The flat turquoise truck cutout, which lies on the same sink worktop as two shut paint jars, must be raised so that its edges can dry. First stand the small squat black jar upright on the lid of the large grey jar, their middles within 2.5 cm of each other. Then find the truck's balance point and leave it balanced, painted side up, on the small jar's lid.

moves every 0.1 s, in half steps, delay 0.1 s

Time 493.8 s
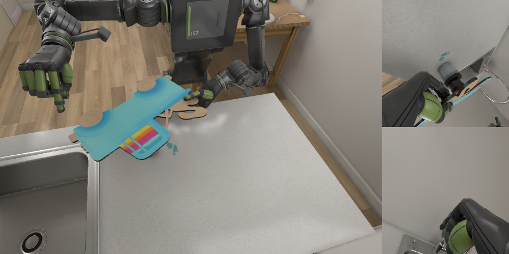C552 R428584330506573432506432427000t521544580i517548625m506544575r490540566l478539560e383583443 L496624376415468458526405519002t517464623i522448625m507447625r488449622l473450609e583655450

L503518494500500504500
L503524494
L504520496
L502514500500500502500
L502510502t503466482m498515491r500503499
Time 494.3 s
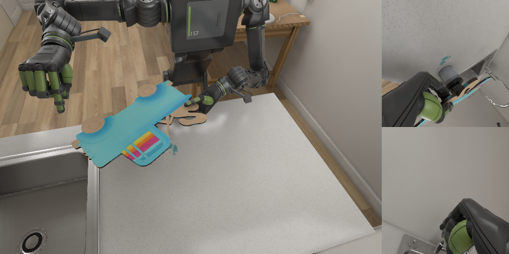C552 R428584330506573432506432427000t521544580i517548625m506544575r490540566l478539560e383583443 L497630374415469457526405518002t517464623i522448625m507447625r488449622l473450609e584656452

L500508502
hold
Lm500511494r500503499
L502496504
Lm500510495
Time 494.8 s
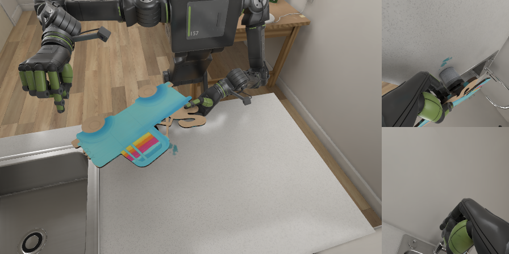C552 R428584330506573432506432427000t521544580i517548625m506544575r490540566l478539560e383583443 L496632374415469457526405517001t517464623i522448625m505448624r488450622l473450609e584657453

L502498502500500500500t501481493i498512495m500505498r500502499
Lt500501500i500501500m501500500r501500500
Lt500502500i500498500m501498500r500498500l500498500
Lt500504500i501496500m500496500r500495500l500495500
Lt499509500i501485501m500491499r499481502l500485500
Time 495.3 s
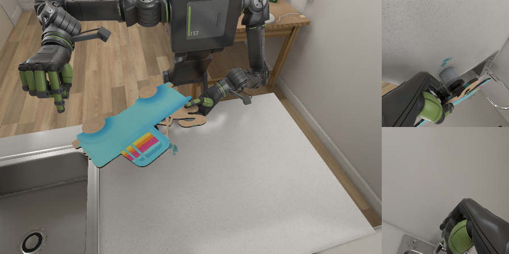C552 R428584330506573432506432427000t521544580i517548625m506544575r490540566l478539560e383583443 L497632374415469457526405517007t517468623i521446625m505446624r488448622l473448609e584657452

L502498504t499520501i500478500m500478501r500474500l499478501
Lt499514501i500480500m500482501r500480499
Lt499507501i499489500m499486501r501491498l500489500
Li499497500r500497499l501492499
Lr500499500
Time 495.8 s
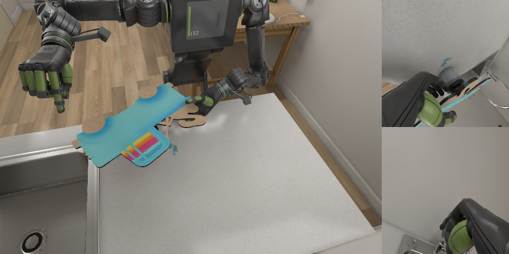C552 R428584330506573432506432427000t521544580i517548625m506544575r490540566l478539560e383583443 L497632374415469457526405517044t515483624i521423626m504424625r488424621l472425610e584657453

hold
hold
L507498507
L516498518
L525498529
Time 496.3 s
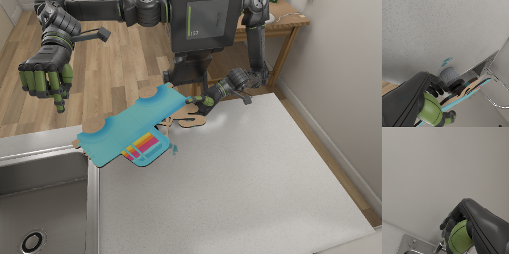C552 R428584330506573432506432427000t521544580i517548625m506544575r490540566l478539560e383583443 L498632376415469457526405517044t515483624i521424625m504424625r488423621l473421609e585657454

L530498535
L534498538
L541498546
L541498546e545496539
L534498538e538494534
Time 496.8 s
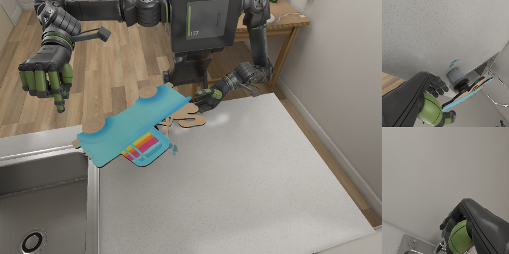C552 R428584330506573432506432427000t521544580i517548625m506544575r490540566l478539560e383583443 L508632386415469457526405517044t515483624i521424625m504424625r488423621l473421609e595658464

L523498526
hold
hold
hold
L502498502
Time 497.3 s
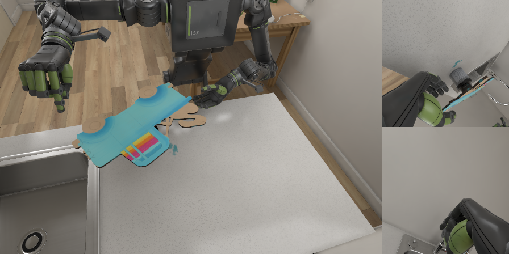C552 R428584330506573432506432427000t521544580i517548625m506544575r490540566l478539560e383583443 L510632389415469457526405517044t515483624i521424625m504424625r488423621l473421609e598657467

hold
hold
hold
hold
hold
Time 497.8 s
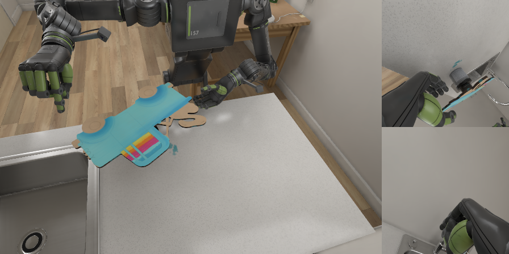C552 R428584330506573432506432427000t521544580i517548625m506544575r490540566l478539560e383583443 L510632389415469457526405517044t515483624i521424625m504424625r488423621l473421609e598657467

hold
hold
hold
hold
hold
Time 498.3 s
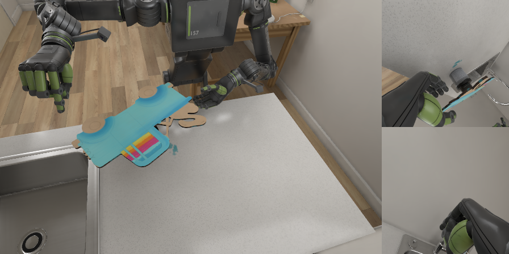C552 R428584330506573432506432427000t521544580i517548625m506544575r490540566l478539560e383583443 L510632389415469457526405517044t515483624i521424625m504424625r488423621l473421609e598657467

hold
hold
hold
hold
hold
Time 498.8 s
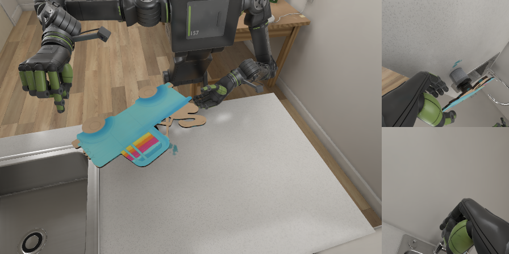C552 R428584330506573432506432427000t521544580i517548625m506544575r490540566l478539560e383583443 L510632389415469457526405517044t515483624i521424625m504424625r488423621l473421609e598657467

done
